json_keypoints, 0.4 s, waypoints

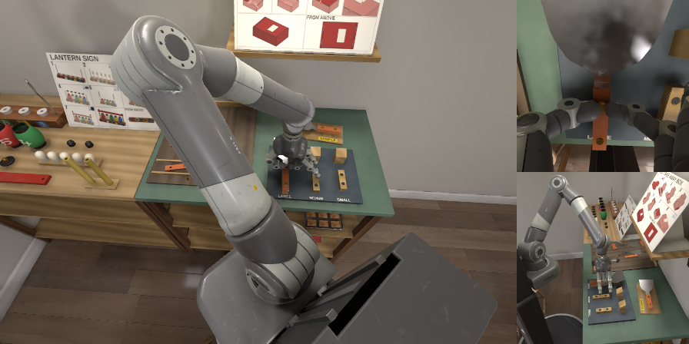R 319 -293 55, 0 0 -100, -69 -72 0, 5, tips 0 -16 157, 30 112 168, 0 13 159, -30 116 165. Base. Head -40 56. Camera -5 111 770, 43 -36 -83, -64 -77 0
{"arm": {"points": [319.0, -292.4, 174.5, 327.6, -283.7, 54.5, 310.2, -301.9, 54.6], "thumb": [0.0, -15.6, 156.6], "index": [30.3, 111.7, 167.8], "middle": [0.0, 12.9, 159.3], "ring": [-30.3, 115.6, 164.7]}, "base": [0.0, 0.0, 0.000], "head": [-0.690, 0.974]}

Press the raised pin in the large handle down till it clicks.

{"arm": {"points": [321.1, -288.8, 184.0, 330.0, -280.0, 63.6, 307.8, -303.2, 64.5], "thumb": [0.0, -19.0, 157.8], "index": [30.3, 113.6, 166.5], "middle": [0.0, 16.5, 159.5], "ring": [-30.3, 121.0, 160.4]}}
